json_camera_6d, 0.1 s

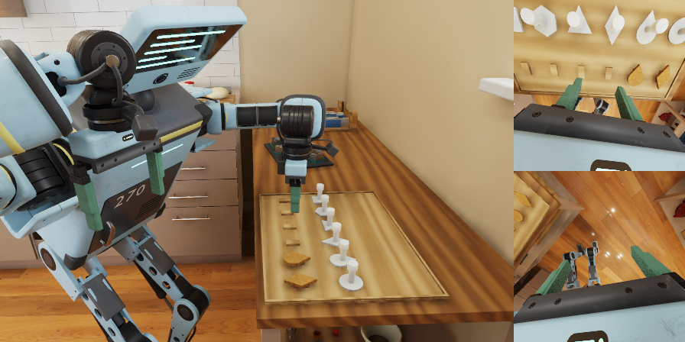R -193 48 533, 2 92 40, -50 36 -79, 110. L 98 75 890, 3 91 41, -15 40 -90, 61. Base. Camera 549, -2 -92 -40
{"right": {"position": [-0.193, 0.048, 0.533], "rotation": [0.867, 0.182, -0.463, -0.497, 0.358, -0.790], "gripper": 0.110}, "left": {"position": [0.098, 0.075, 0.890], "rotation": [0.988, 0.038, -0.149, -0.151, 0.405, -0.902], "gripper": 0.061}, "base": [0.000, 0.000, 0.000]}

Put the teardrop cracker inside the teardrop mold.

{"right": {"position": [-0.193, 0.047, 0.534], "rotation": [0.867, 0.182, -0.463, -0.497, 0.359, -0.790], "gripper": 0.110}, "left": {"position": [0.092, 0.105, 0.845], "rotation": [0.988, 0.036, -0.150, -0.152, 0.399, -0.904], "gripper": 0.061}, "base": [0.000, 0.000, 0.000]}
